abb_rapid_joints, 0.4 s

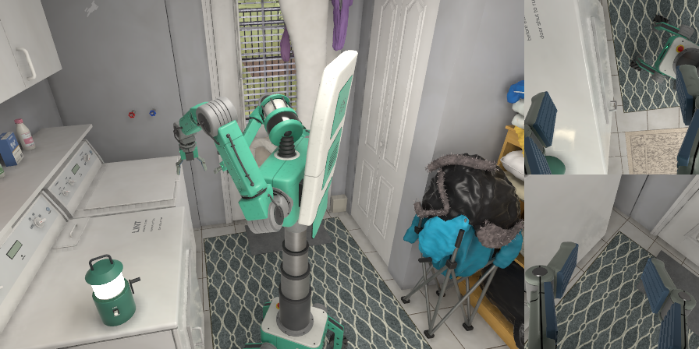R joints 121 36 33 120 39 69 -50, 566 -349 116, 70 -37 -61, -47 -88 0, 59. L joints 160 0 32 101 -7 -51 -20, 461 64 336, 13 -17 -98, -80 -61 0, 98. Torso joints 410. Base. Camera -329 1121 998, 35 -81 -48, -93 -38 -4
T_ROB_R: MoveAbsJ [121.1,35.7,32.6,120.4,39.4,69.3,-49.8], vmax, fine, tool0;
T_ROB_R: g_MoveTo 58.8;
T_ROB_L: MoveAbsJ [159.8,0.3,31.5,101.0,-7.5,-50.5,-19.7], vmax, fine, tool0;
T_ROB_L: g_MoveTo 98.5;
Set_torso [410.4];
Set_base [0.0,0.0,0.0];

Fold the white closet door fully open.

T_ROB_R: MoveAbsJ [121.2,35.8,32.5,120.5,39.3,69.3,-49.7], vmax, fine, tool0;
T_ROB_L: MoveAbsJ [160.0,0.3,31.6,101.2,-7.4,-50.4,-19.6], vmax, fine, tool0;
T_ROB_L: g_MoveTo 98.0;
Set_base [84.2,-44.5,-13.0];
